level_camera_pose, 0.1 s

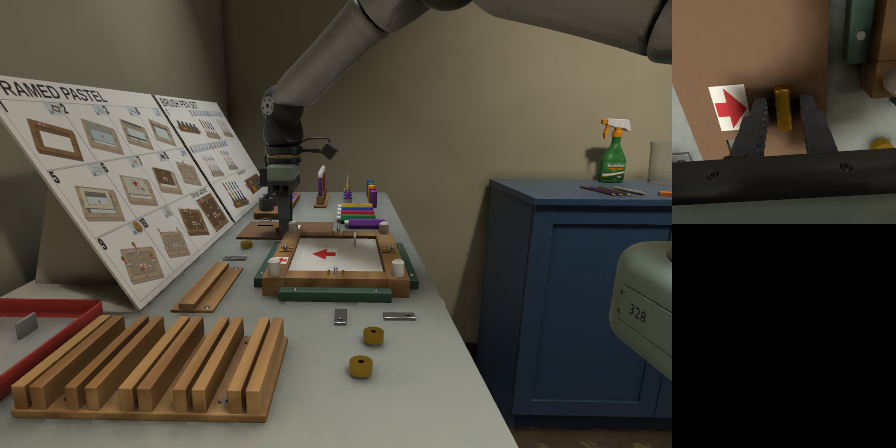R -96 200 817, 0 100 0, -2 0 -100, 28. Base. Camera 219, 0 23 97, 100 0 0
R476550454500600500498500400028 B500500500

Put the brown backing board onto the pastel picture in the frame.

R476550454500600500498500400000
